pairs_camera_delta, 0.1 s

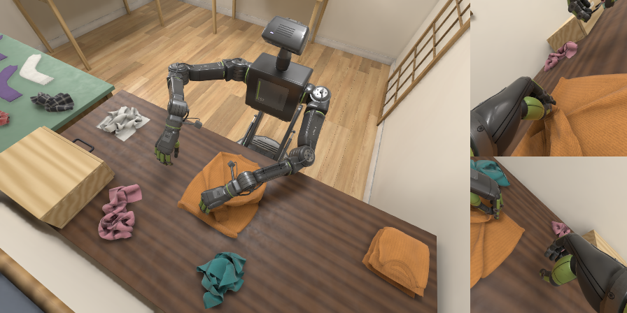R -267 10 897, -8 61 79, -40 70 -59, 28, tips 15 26 124, 21 68 125, 4 68 125, -12 69 122, -28 71 109. L -128 204 882, -40 61 68, 86 -2 52, 0, tips 13 -47 123, 23 -53 127, 4 -45 124, -12 -47 122, -28 -49 109. Base. Camera 886, 5 -56 -83

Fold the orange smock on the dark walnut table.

R: position x=+0 y=+0 z=+0 grip=+1 thumb thumb_x=+0 thumb_y=+0 thumb_z=+0 index index_x=+0 index_y=+1 index_z=+0 middle middle_x=+0 middle_y=+0 middle_z=+0 ring ring_x=+0 ring_y=-1 ring_z=-1 little little_x=+0 little_y=-1 little_z=+0 | L: position x=-1 y=+0 z=+2 rotation rx=+0.2 ry=+0.0 rz=+0.1 thumb thumb_x=+8 thumb_y=-37 thumb_z=-23 index index_x=-5 index_y=+28 index_z=-14 middle middle_x=+2 middle_y=+9 middle_z=-5 ring ring_x=+0 ring_y=+0 ring_z=+0 little little_x=+0 little_y=+0 little_z=+0 | base forward=+0 left=+0 turn_left=+0.0
